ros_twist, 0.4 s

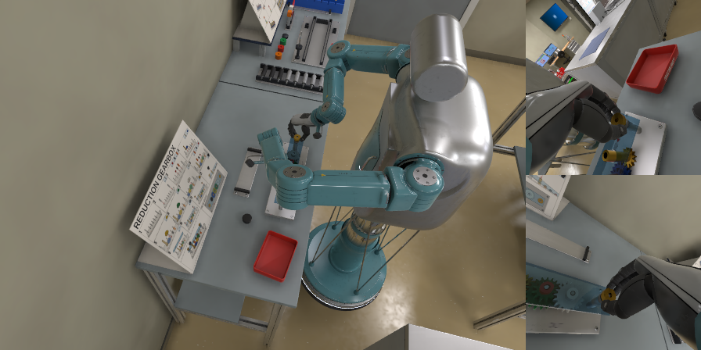R 366 -142 105, 0 1 -100, 91 -41 -1, 20, tips 14 29 124, 21 65 125, 4 63 125. L 366 136 103, -1 0 -100, 82 -58 0, 19, tips 15 -29 125, 21 -64 126, 4 -62 125. Base. Camera 341 798 1180, 9 -56 -82, -97 -23 5

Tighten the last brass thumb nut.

right_twist: {linear: {x: 0.002, y: 0.000, z: 0.000}, angular: {x: -0.01, y: -0.01, z: 0.09}}
right_gripper: {position: 0.021}
right_thumb: {thumb_x: -0.010, thumb_y: -0.030, thumb_z: 0.007}
right_index: {index_x: 0.001, index_y: 0.027, index_z: 0.007}
right_middle: {middle_x: -0.001, middle_y: 0.009, middle_z: 0.003}
left_twist: {linear: {x: -0.001, y: -0.002, z: 0.000}, angular: {x: -0.01, y: 0.01, z: 0.07}}
left_gripper: {position: 0.020}
left_thumb: {thumb_x: -0.003, thumb_y: 0.031, thumb_z: 0.008}
left_index: {index_x: 0.001, index_y: -0.018, index_z: 0.005}
left_middle: {middle_x: -0.001, middle_y: -0.006, middle_z: 0.002}
cmd_vel: {linear: {x: 0.000, y: 0.000}, angular: {z: 0.000}}
